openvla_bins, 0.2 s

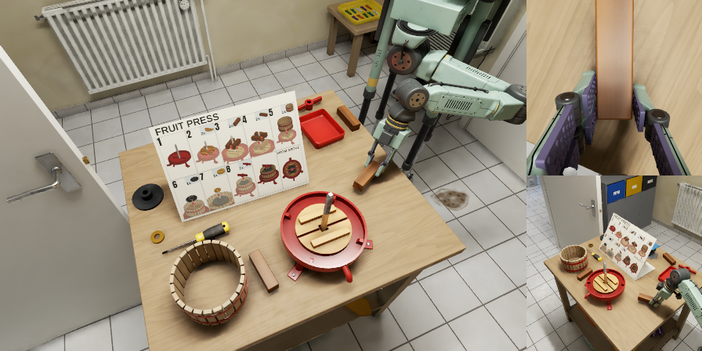R 356 -31 1022, -20 77 60, -73 -53 43, 31. Base. Camera 857, -4 -60 -80

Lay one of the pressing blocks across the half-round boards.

117 128 100 127 110 104 46 128 128 128
